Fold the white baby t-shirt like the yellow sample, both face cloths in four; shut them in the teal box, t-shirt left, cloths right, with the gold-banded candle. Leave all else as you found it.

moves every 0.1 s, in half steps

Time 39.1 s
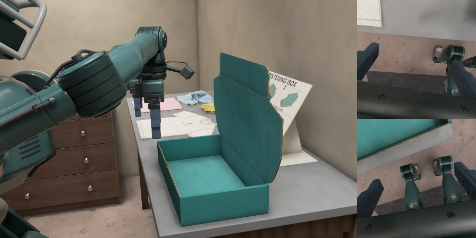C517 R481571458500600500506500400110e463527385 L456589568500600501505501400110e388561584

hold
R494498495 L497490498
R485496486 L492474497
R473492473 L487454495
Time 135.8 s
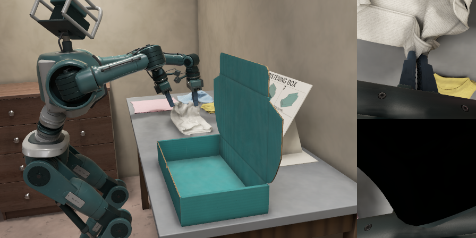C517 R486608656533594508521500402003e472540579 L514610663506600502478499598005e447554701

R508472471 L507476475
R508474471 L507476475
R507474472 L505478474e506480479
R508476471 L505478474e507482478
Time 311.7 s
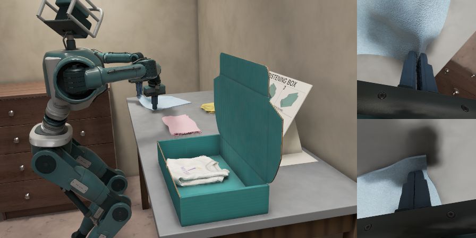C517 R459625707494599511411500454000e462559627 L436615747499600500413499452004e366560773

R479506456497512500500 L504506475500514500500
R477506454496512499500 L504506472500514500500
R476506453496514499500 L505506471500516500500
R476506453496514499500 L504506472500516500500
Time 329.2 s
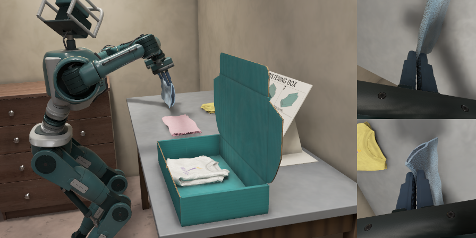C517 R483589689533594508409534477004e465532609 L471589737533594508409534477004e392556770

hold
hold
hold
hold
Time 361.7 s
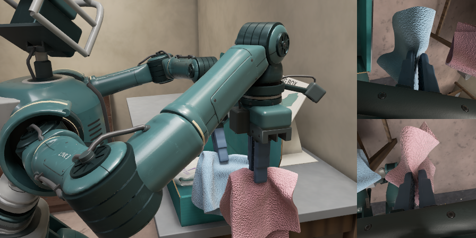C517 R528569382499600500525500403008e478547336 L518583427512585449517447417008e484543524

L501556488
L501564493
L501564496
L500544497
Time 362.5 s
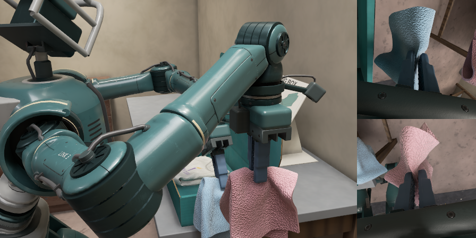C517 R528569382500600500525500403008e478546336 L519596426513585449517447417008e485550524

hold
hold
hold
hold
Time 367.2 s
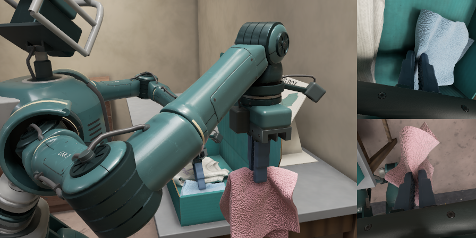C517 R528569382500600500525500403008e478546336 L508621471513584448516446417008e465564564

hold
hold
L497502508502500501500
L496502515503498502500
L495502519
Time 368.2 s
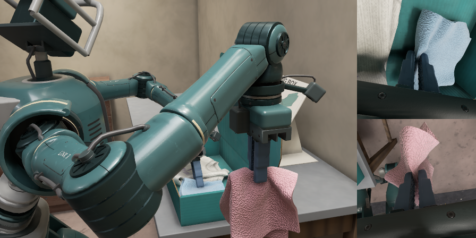C517 R528569382500600500525500403008e478546336 L507622475512585449517447417008e463564567

L500500500500500500517
hold
hold
hold
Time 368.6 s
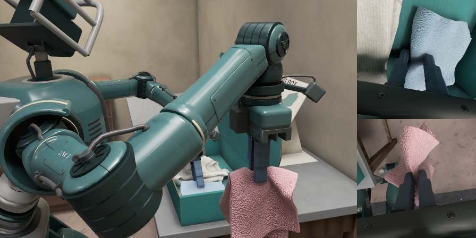C517 R528569382499600500525500403008e478546336 L507622475512585449517447417025e463564567

hold
hold
L499490507500500500540
L499480514500502500540
L497468520501502498540e487478513
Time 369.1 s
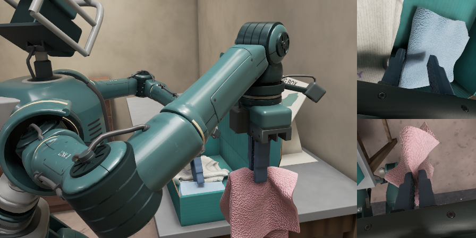C517 R528569382499600500525500403008e478546336 L507620476512585449517448417035e462563568

L495460519503500500540e489474514
Re502500501 L496456512507500501540e498466503
L493456505515500504540
L493456502519500505538
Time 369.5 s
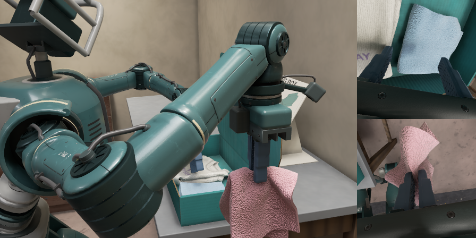C517 R528569382499600500525500403008e478546336 L505610479511589455517454413076e461556568

L492456501519500505500
L493454499518500504500
L493454499518500504500
L496452499516500505500
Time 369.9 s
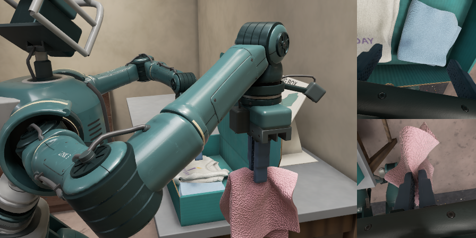C517 R528569382499600500525500403008e478546336 L504602479509594466518465408100e465548564

L498452496516500505500
L499452492515500504500
L499452489516500502500
L500448487516500502500e514452460
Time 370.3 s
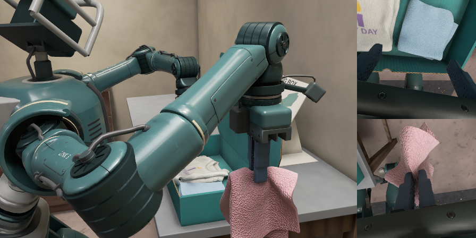C517 R528569382499600500525500403008e478546336 L504592478506597477519476405100e468540558

L500450487516500505500
L500458487512500504500
L500470490509500502500
L501484496
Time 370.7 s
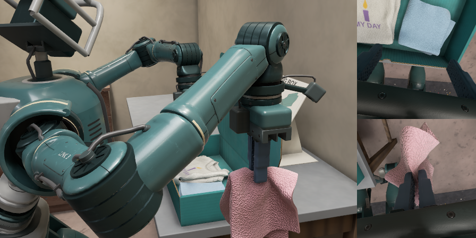C517 R528569382499600500525500403008e478546336 L504582476504599486520486403100e470532551

hold
hold
hold
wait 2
L495500519502500501460
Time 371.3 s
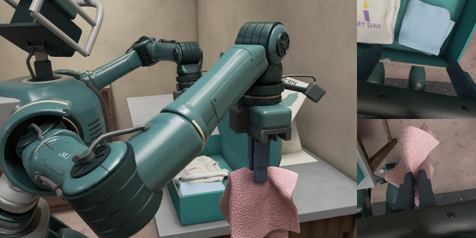C517 R528569382499600500525500403008e478546336 L504582476503599486519486403100e470532550

L491500544504500501500
L487500571506498502500
L485500587506498502500
L484502594508498503500e452504559
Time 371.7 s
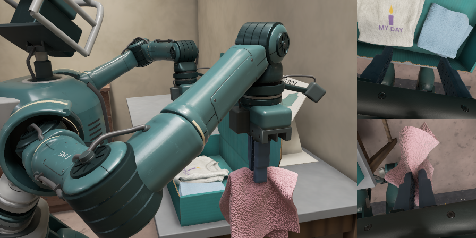C517 R528569382499600500525500403008e478547336 L501582491502599490521490403065e464533559

L486502596509498502500e448504556
L489502595509498502500e449508552
L490502594509498502500e450512547
L491504592508498503500e451514543
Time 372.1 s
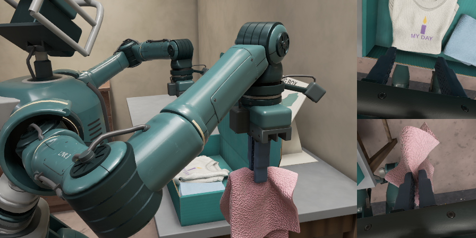C517 R528569382499600500525500403008e478546336 L498583510501600496522496403060e453535570

L492504591508498503500e452514539
L495504590507498501500
L496504589507498501500
L499508588
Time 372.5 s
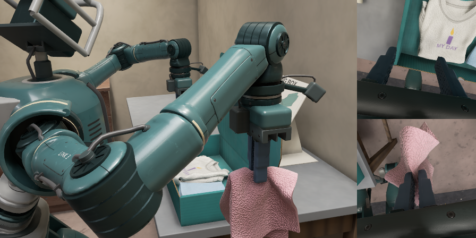C517 R528569382499600500525500403008e478547336 L497584529500600500523500403060e443538578

L505512588
L512516588
L516520586
L521526587e475514513
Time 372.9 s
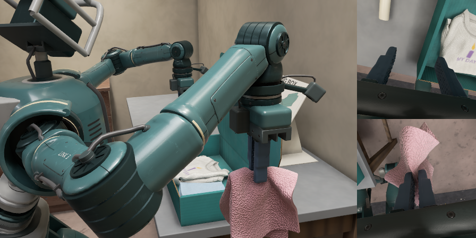C517 R528569382500600500525500403008e478547336 L499587547500600500523500403060e436543582

L526530587
L532530586
L531532583
L527528569
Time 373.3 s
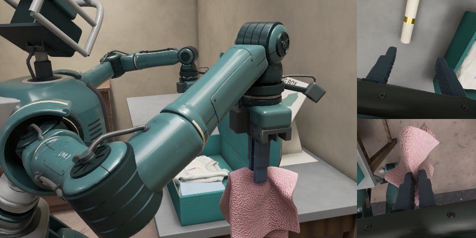C517 R528569382500600500525500403008e478547336 L505594564500600500523500403060e434547584

L520520549
L513510525
hold
hold
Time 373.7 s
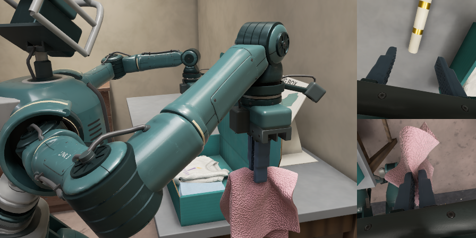C517 R528569382500600500525500403008e478547336 L507596569500600500523500403060e434548584

hold
hold
L497498485502508501540
L492492465502516501540
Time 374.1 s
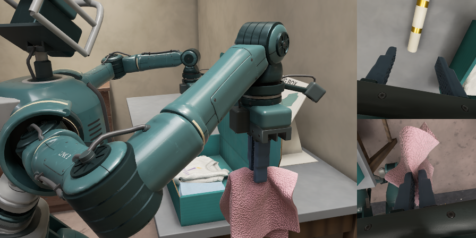C517 R528569382499600500525500403008e478547336 L507596567500600500520501402065e434548583

L489486443500526500540
L487484429500532500535e507486495
L486484423500536500500
L486484423500536500500
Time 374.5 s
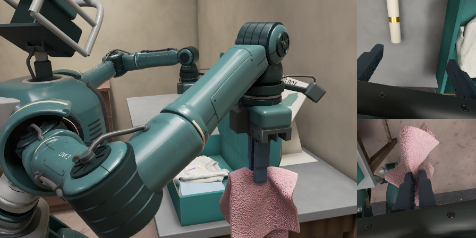C517 R528569382499600500525500403008e478547336 L504592553500600501497501400101e436545582

L488486425499536502500
L488486425499536502500
L491488424499536502500
L491490427500536500500
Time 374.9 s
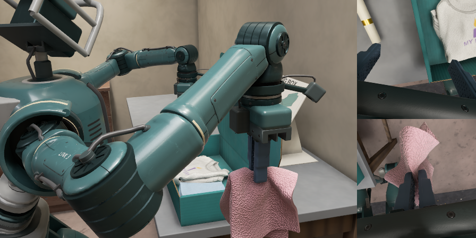C517 R528569382499600500525500403008e478547336 L502589537500600501471501404105e441544580

L494494427500536500500e532484479
Re497494500 L496496428498536499500e533484478
L498496428496536499500e533488478
L498496428494536498500
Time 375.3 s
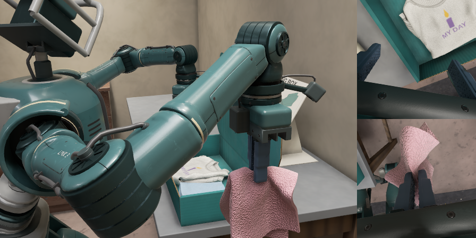C517 R528568382500600500525500403008e478546336 L502588522500600499447500415105e448541576

L500498429495536496500
L501498427495536496500
L500498429495536496500
L500498429495536496500
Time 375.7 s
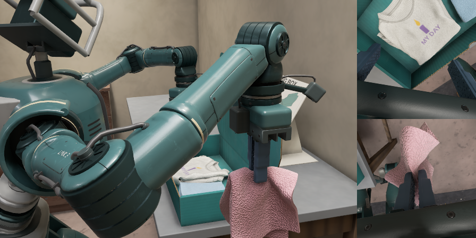C517 R528569382500600500525500403008e478546336 L502588507503600496427499432105e456540570

L502500430494536498500
L504498430494536498500e534494466
L503498431495536496500
L503498431495534496500
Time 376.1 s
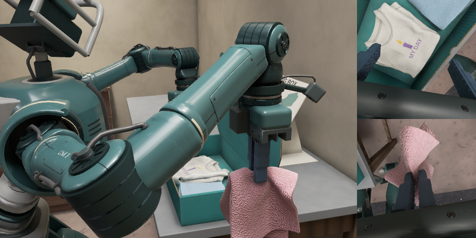C517 R528569382499600500525500403008e478546336 L503588493503600492412499453105e463539563

L505500432495534496500
L507500437494534495500
L506500447495530496500
L505500461497522498500
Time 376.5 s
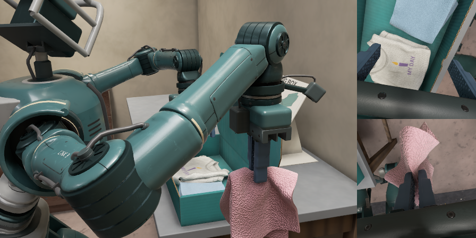C517 R528569382500600500525500403008e478546336 L504588482503599488404500472105e470540555

L503500480
hold
hold
L502508491500502500465
L505518481502502501500
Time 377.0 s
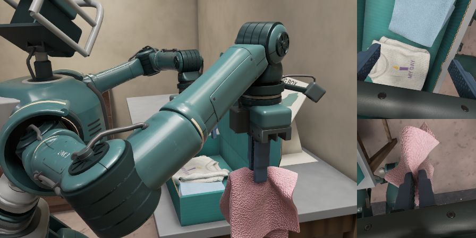C517 R528569382500600500525500403008e478546336 L504588479503599487403500477101e472541553

L508530468504504501500e520502468
L510536462507504501500e524502460
L511540460507506501500e527508453
L511542463506506502500e525512456
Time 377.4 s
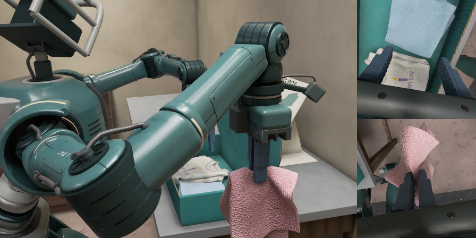C517 R528569382500600500525500403008e478546336 L506595471502600491402500480070e477542545

L509544469504504501500e521516460
L507546472506504499500
L506546479506506499500
L504546482507506501500
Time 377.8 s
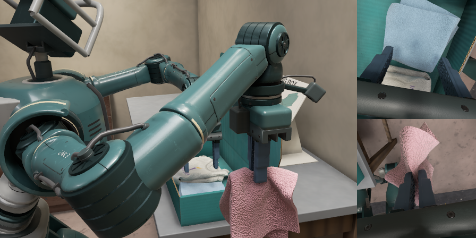C517 R528569382499600500525500403008e478546336 L508604466501600495401500484070e481546538

L504548488507506501500
L502548491506504502500
L501550498504502501500
L501548498
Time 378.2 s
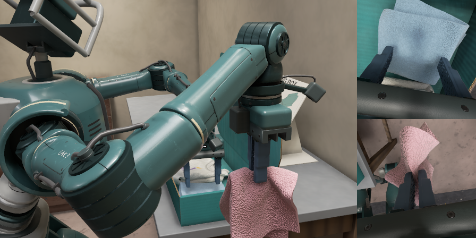C517 R528569382500600500525500403008e478546336 L509615464499600500401499487070e483551533

L500542500
L500530500
L500516500
L500506500
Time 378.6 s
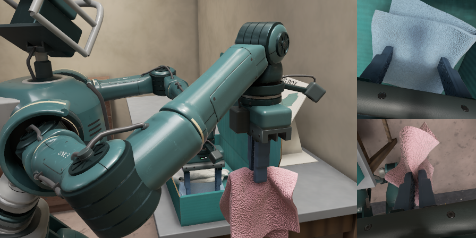C517 R528569382500600500525500403008e478546336 L509621464500600500401500487070e483554533

hold
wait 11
L504502501500498500500
L508502503500494500500
L510502503500492500500
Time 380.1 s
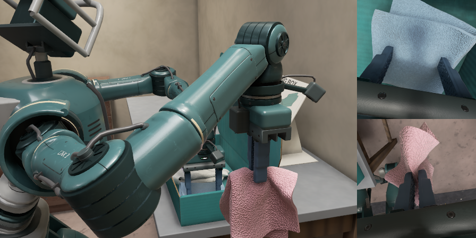C517 R527569382500600500525500403008e478546336 L509621464500600500401500485070e483555533

L512502504500490500500
L513502503500490500500
L512502501500490500500
L510502503500492500500
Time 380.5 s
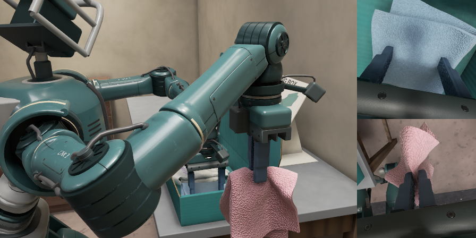C517 R527569382500600500525500403008e478546336 L512621464500600500402500478070e483555533

L510502503500492500500
L512502504500490500500
L513502503500490500500
L513502503500490500500
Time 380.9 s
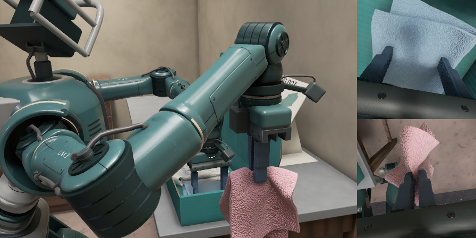C517 R527569382500600500525500403008e478546336 L514621465500600500404499472070e484555532

L510502503500492500500
L506502502
L503502500501498498500
hold
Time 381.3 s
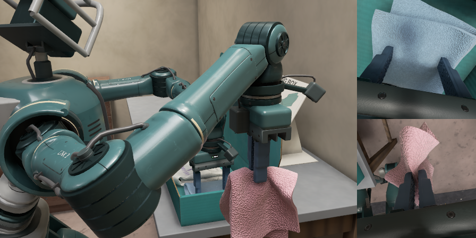C517 R527569382500600500525500403008e478546336 L515621465499600500405499469070e484555532

hold
L502488501
L503474502498498499500
L503456502497498500500
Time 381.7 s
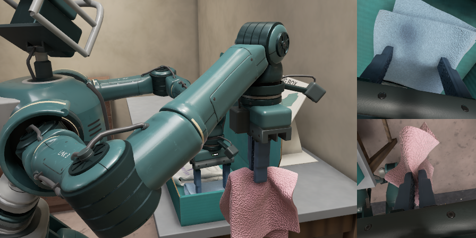C517 R528569382499600500525500403008e478546336 L515619465500600500405500468070e483554532

L500446503497498500500
L498440506496500499500e491468518
L494442511494500498500e489470524
L494444518491500498500e485472532
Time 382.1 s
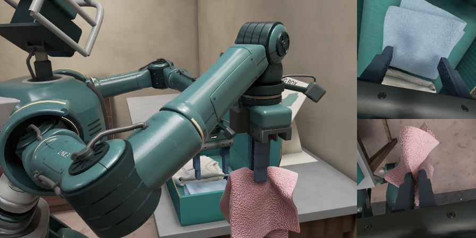C517 R528569382499600500525500403008e478546336 L515608466501600497405500468070e482548536

L490446523491500498500
L488446529493500499500
L484448533493500499500
L481452541493500499500
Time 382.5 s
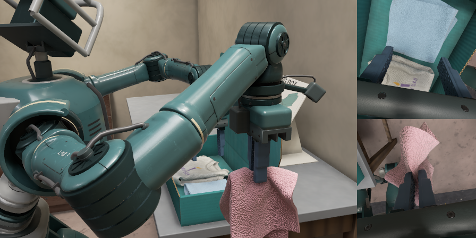C517 R528569382499600500525500403008e478546336 L513597471502600492405499468070e478544544

L479454542493500499500
L480462538493500499500
L485474529496500499500
L492488517
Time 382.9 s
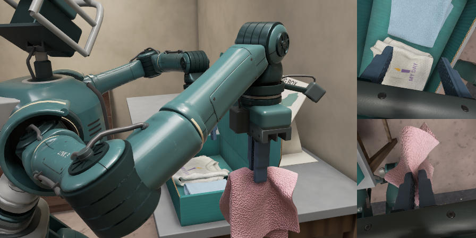C517 R528569382499600500525500403008e478546336 L508588480503599486405499468070e472542553

L496496505
hold
hold
R500500516496500499500 L499500514500494500490
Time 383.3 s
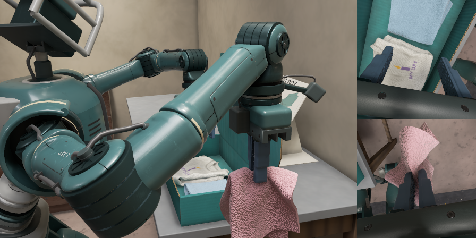C517 R528569382499600500525500403008e478546336 L508587481503599486405499468070e472542554

R501502531490500497500 L495500529501486498500
R500504538488500496500 L493500548502476497500e471488533
R500506538488500496500 L490500558504472498500
R500506536487498497500e521478522 L488498564504470498500
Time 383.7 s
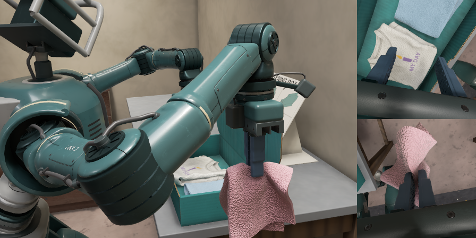C517 R528569389502600492524492403008e482544339 L506587489507599488411501454060e466541560

R500506538487498497500e520472523 L488498567504468498500
R500508536487498497500e516468522 L488498567504468498500
R500510533487498497500e516468525 L489500565504468498500
R500510533487498497500e515462530 L489500565504468498500
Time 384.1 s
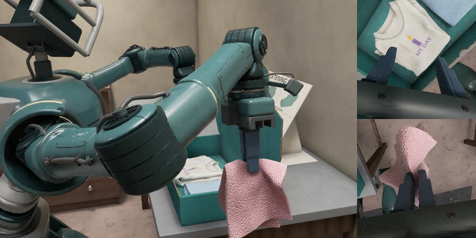C517 R527571395504599484525483405008e486537345 L504587501510599492422503438060e457540569

R500510536485498496500e515462532 L488500567504468498500
R500512533485498496500e517466534 L488500564504468498500
R501512531487498497500e516464535 L489500565504468498500
R501512531487500497500e513460538 L489500565504468498500
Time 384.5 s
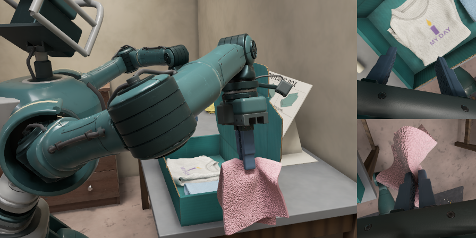C517 R527574403507596473526472408008e489530351 L501587516513599498441507420060e448541575

R500514533485500496500e514460544 L489500565504470498500
R501516531485500496500e517470546 L491502564502470497500
R502516530482500496500 L493502563499470494500
R502518530482500496500 L498506564496470492500
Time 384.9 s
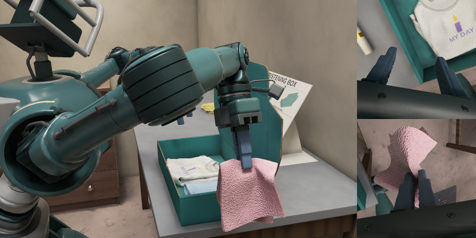C517 R527577409509592463525462411008e493523361 L499588529515599503460509409060e439543581

R501520531482500496500 L502512565495470491500
R502524530484500495500 L505518565495470491500
R501526528485500496500 L508522565496470489500
R500526526487500497500 L512526565496470489500
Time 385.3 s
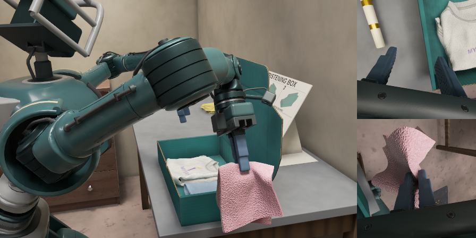C517 R528581415512588453524452416008e498522371 L499590541521598503479507403060e429548585

R499526524491500498500 L514532567496470489500
R498528522 L518534568496470489500
R495528519 L518536568495470491500
R495530519 L521536567495472491500
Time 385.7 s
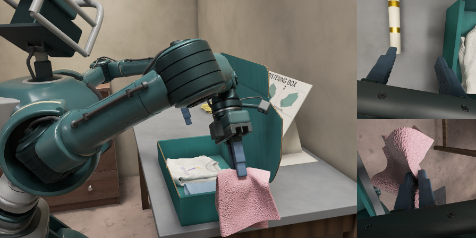C517 R527587420512585449523448418008e501523378 L503598557528596505504504400060e421553587

R495534519 L522538566496472489500
R496536518 L518532555497476490500
R497536513 L513522538498482493500
R498522509498500499500 L507512521
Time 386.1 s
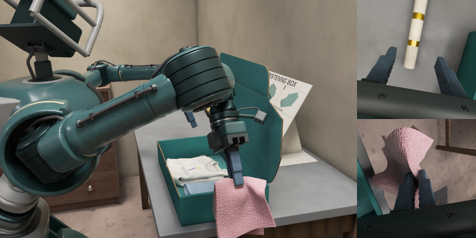C517 R526594424512585449523448418008e504526381 L506604567532594508520501402060e418556588

Le494494501
hold
R498500499
hold
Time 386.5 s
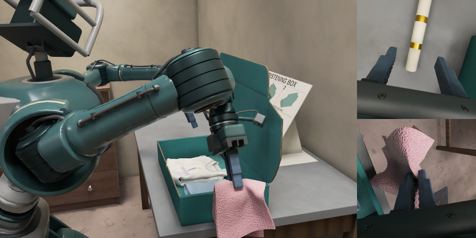C517 R526596424513585449523447418008e504527382 L507605569533594508522501402060e418555588

hold
hold
hold
R494504501498486499500
